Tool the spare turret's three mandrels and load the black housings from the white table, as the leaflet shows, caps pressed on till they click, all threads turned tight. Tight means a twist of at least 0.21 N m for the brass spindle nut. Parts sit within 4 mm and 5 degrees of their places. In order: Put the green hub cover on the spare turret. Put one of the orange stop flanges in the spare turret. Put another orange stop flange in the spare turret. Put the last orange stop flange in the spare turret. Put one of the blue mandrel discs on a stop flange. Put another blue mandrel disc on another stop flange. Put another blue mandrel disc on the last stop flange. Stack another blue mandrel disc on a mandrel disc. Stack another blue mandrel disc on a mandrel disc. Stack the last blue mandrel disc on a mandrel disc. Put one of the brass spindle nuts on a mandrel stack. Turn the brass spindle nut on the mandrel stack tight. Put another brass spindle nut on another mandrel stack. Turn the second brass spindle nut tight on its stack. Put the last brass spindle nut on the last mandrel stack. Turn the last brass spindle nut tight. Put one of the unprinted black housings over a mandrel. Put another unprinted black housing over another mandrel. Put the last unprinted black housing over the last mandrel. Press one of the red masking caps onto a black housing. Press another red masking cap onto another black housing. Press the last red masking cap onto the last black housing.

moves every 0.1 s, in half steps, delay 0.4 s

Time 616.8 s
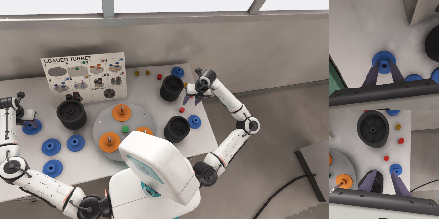C562 R590749383500600500600500504056e645703337 L377793348500600500600500508039e407718279

L528400506
L543406510
L561418514
L575432517
L586446521e512470509
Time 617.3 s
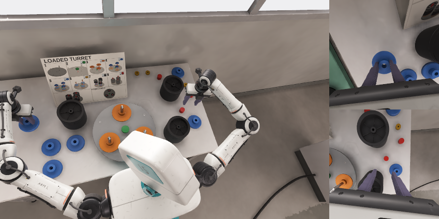C562 R590749383500600500600500504056e645703337 L379777348500600501600500508039e407712278

L592458521e512472513
L597468521e513478516
L601476522e516482521
L602482523e518486526
L602488525e521486529
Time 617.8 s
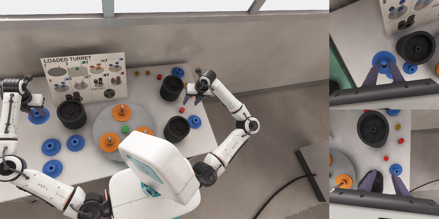C562 R590749383500600500600500504056e645703337 L398758353500600500600500508039e409703279

L602494525e525486535
L602496523
L602498523
L602500523
L602502525e542486543
